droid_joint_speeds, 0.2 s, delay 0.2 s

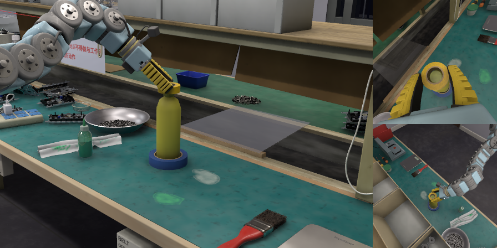R joints -65 16 20 17 -15 -33 -123, 762 315 229, 66 -29 -69, -40 -92 0, 57. Torso joints 261. Base. Camera 288 -794 524, 41 85 -32, 90 -43 2

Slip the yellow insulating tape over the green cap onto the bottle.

[0.01, -0.01, -0.01, -0.01, 0.01, 0.03, 0.01, 0.42, 0.000, 0.000, 0.000, 0.00]
